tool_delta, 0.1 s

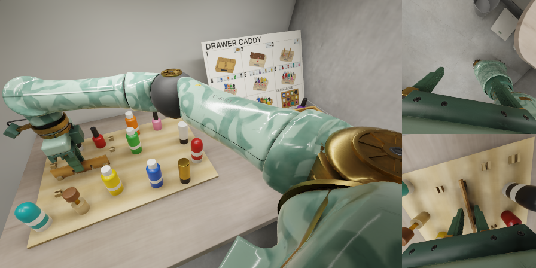R -339 411 334, 1 100 0, -40 1 92, 24. L -398 288 -173, -1 100 0, 75 1 66, 110. Base. Head -52 42. Camera 1285, 0 67 74, 100 0 0

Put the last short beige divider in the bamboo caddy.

R500500500500500500476 L500500500 B500500500
